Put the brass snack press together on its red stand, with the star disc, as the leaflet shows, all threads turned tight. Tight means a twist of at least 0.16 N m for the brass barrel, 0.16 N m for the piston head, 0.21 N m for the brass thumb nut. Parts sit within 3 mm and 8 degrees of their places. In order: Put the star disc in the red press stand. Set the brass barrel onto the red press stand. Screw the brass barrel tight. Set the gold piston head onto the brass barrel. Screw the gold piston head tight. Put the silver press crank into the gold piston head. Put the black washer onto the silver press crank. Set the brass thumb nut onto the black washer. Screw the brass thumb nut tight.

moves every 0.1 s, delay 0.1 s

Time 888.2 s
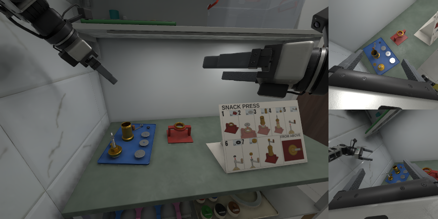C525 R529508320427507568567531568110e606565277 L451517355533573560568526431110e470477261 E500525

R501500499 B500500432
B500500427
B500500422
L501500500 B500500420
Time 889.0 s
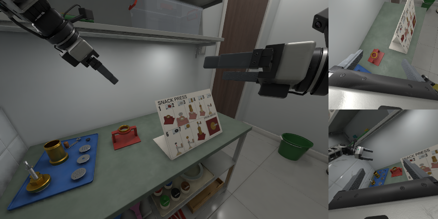C525 R530508320427507568567531568110e606565278 L451517355533573560568526431110e470477260 E500525

B500500424
B500500428
L499500500 B500500434
B500500441
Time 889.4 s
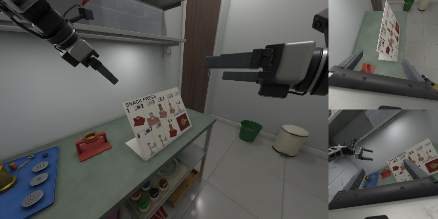C525 R530508320427507568567531568110e606565277 L451517355533573560568526431110e470477261 E500525

B500500448
R499500501 B500500456
L499500500 B500500464
B500500474
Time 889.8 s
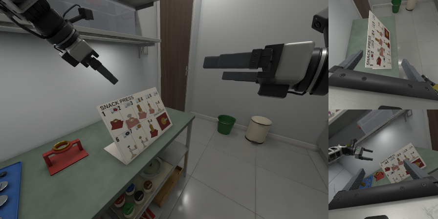C525 R529508320427507568567531568110e607565276 L451517355533573560568526431110e471477261 E500525

R499500500 B500500484
L498499499
B502500499
R499500500 L499500500 B505500500
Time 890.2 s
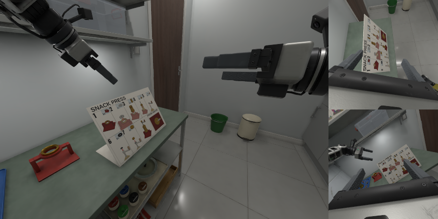C525 R529508320427507568567531568110e607565275 L450516355533573560568526431110e471477261 E500525

B506500500
hold
hold
B500500500
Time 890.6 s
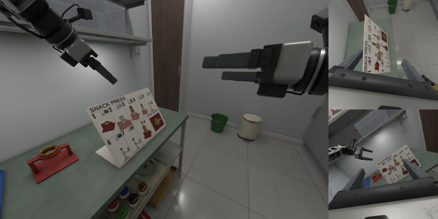C525 R529508320427507568567531568110e607565275 L451517355533573560568525431110e471477261 E500525

hold
B502500500
hold
B502500500
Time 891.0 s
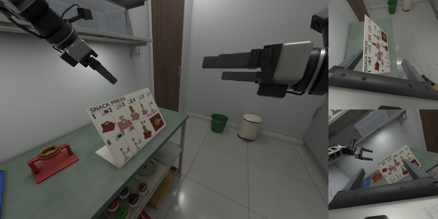C525 R529508320427507568567530568110e607565275 L451517355533573560568526431110e471477261 E500525

B502500500
B503500500
B503500500
B503500500
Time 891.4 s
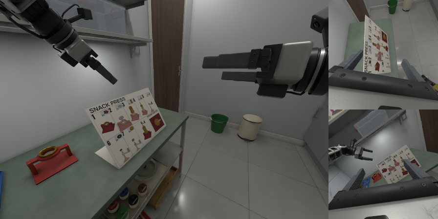C525 R529508320427507568567531568110e607565275 L451517355533573560568526431110e471477261 E500525

B503500500
B504500500
B504500500
B504500500
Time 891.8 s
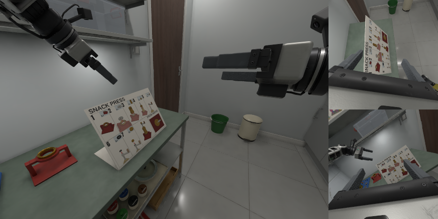C525 R529508320427507568567530568110e607565275 L451517355533573560568526431110e471477261 E500525

B505500500
B505500500
B505500500
B505500500
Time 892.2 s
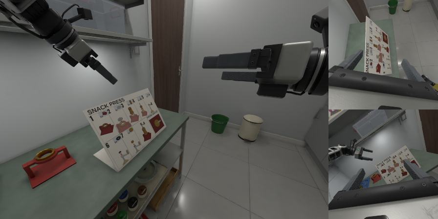C525 R529508320427507568567531568110e607565275 L451517355533573560568526431110e471477261 E500525

B505500500
B505500500
B505500500
B506500500
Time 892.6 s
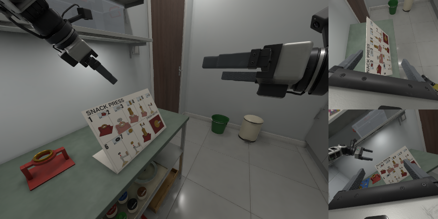C525 R529508320427507568567531568110e607565275 L451517355533573560568526431110e471477261 E500525

B506500500
B506500500
B505500500
B505500500
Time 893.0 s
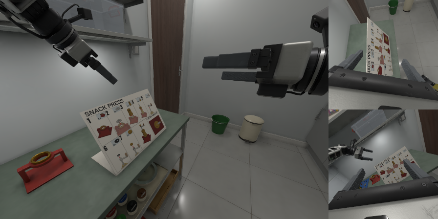C525 R529508320427507568567531568110e607565275 L451517355533573560568526431110e471477261 E500525

B505500500
B506500500
B506500500
B505500500
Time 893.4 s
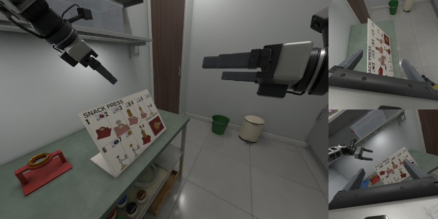C525 R529508320427507568567531568110e607565275 L451517355533573560568526431110e471477261 E500525

B504500500
B504500500
B505500500
B505500500
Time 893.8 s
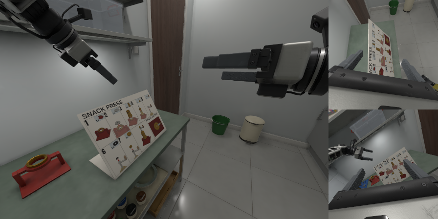C525 R529508320427507568567530568110e607565275 L451517355533573560568526431110e471477261 E500525

B504500500
B504500500
B503500500
B503500500
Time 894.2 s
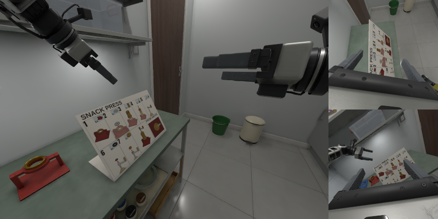C525 R529508320427507568567530568110e607565275 L451517355533573560568526431110e471477261 E500525

B503500500
B503500500
hold
B502500500
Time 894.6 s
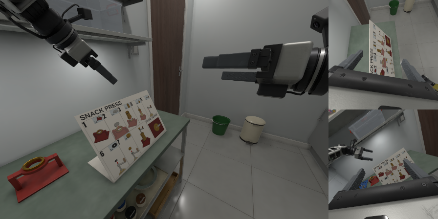C525 R529508320427507568567531568110e607565275 L451517355533573560568526431110e471477261 E500525

hold
hold
B501500500
hold
